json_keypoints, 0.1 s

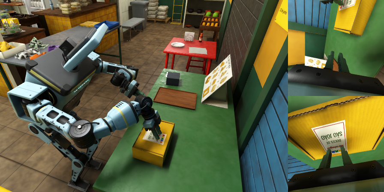R 687 -114 105, 43 -5 -90, 8 100 -2, 30. L 543 109 165, 88 -7 -47, -47 4 -88, 14. Base. Camera 789 -763 810, -22 79 -57, 96 28 1
{"right": {"points": [636.4, -107.6, 213.8, 685.6, -139.0, 106.0, 689.4, -88.9, 104.8]}, "left": {"points": [437.3, 117.6, 221.6, 535.0, 109.9, 150.2, 551.0, 108.6, 180.4]}, "base": [0.0, 0.0, 0.000]}

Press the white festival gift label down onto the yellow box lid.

{"right": {"points": [635.6, -107.3, 203.2, 684.3, -138.7, 95.1, 688.1, -88.6, 94.0]}, "left": {"points": [441.2, 143.3, 228.0, 536.1, 135.6, 153.0, 553.2, 134.2, 182.6]}, "base": [0.0, 0.2, 0.000]}
